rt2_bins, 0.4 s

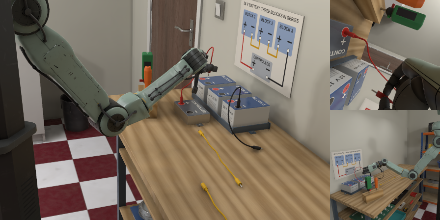R 768 -334 1049, 80 -51 -30, 54 84 -1, 0, tips 23 43 128, 25 67 130, 8 54 76, -14 52 68. Base. Camera -733 -627 1530, 87 27 -40, 32 -95 4

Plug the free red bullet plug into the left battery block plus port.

0 201 144 116 117 126 135 254 129 133 124 130 123 123 128 128 128 128 128 128 128 128 128
